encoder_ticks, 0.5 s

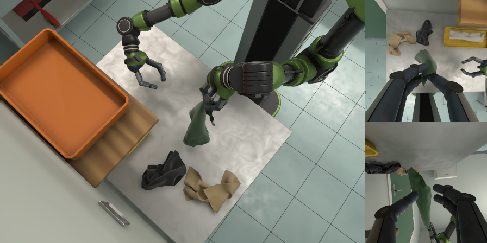R joints 36 -3 73 77 -80 148, 413 -202 976, 0 94 -34, -100 0 0, 28, tips 0 -23 145, 12 22 147, -12 22 147. L joints -18 -3 136 38 -102 117, 425 45 1207, 30 -7 -95, -6 -100 5, 0, tips 0 3 146, 12 -4 147, -12 -4 147. Torso joints 842. Base. Camera 729 210 2141, -21 -19 -96, -66 75 0
2460,2010,2878,2929,1141,3735,28,0,-23,145,12,22,147,-12,22,147,1847,2019,3596,2480,893,3375,0,0,3,146,12,-4,147,-12,-4,147,842,0,0,2048

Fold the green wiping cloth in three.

2460,2009,2879,2929,1141,3735,28,0,-23,146,12,22,147,-12,22,147,1867,2012,3589,2534,803,3135,0,0,-23,129,12,16,135,-12,18,135,842,0,0,2048
